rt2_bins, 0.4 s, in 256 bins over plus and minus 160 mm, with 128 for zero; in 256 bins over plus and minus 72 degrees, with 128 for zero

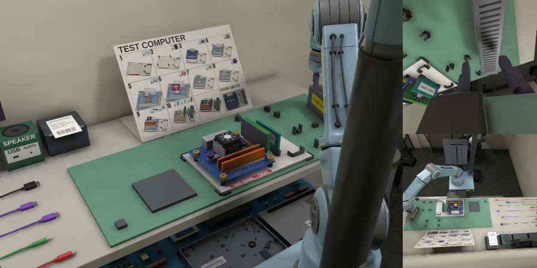R 511 -412 121, 0 0 -100, -34 -94 0, 48. Base. Camera -258 515 625, 73 -47 -50, -55 -84 -2

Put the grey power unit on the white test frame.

0 131 115 121 129 128 126 85 128 128 128
